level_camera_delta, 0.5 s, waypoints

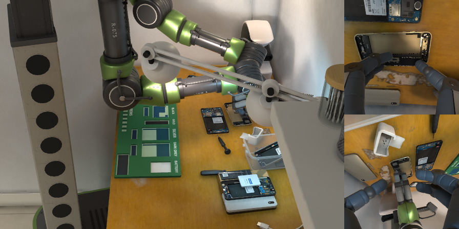R 249 953 1346, -14 84 52, -99 -13 -5, 44, tips 0 -31 129, 12 29 131, -12 30 131. L 242 1023 1481, 0 100 1, -6 -1 100, 48, tips 0 33 145, 12 -24 145, -12 -39 147. Base. Camera 1054, 0 58 81, 100 0 0

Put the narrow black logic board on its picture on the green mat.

R500500500500500500501t500500500i500501499m500500499 L500485500500500500486t500491498i500500501m500512499 B500500500
